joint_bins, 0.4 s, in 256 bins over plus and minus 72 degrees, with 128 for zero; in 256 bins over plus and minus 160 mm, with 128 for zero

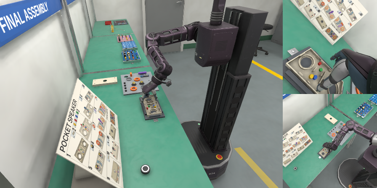R joints 86 -1 -107 97 46 -79 101, 460 147 43, 1 0 -100, 99 13 1, 55, tips 13 -7 104, 13 84 106, 5 37 62, -8 34 55, -18 33 50. Torso joints 623. Base. Camera 590 924 624, -10 -82 -56, -99 15 -5

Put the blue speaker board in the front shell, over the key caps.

135 153 122 150 124 149 108 85 128 141 118 129 115 119 128 128 128 128 128 128 128 128 128 126 128 128 128
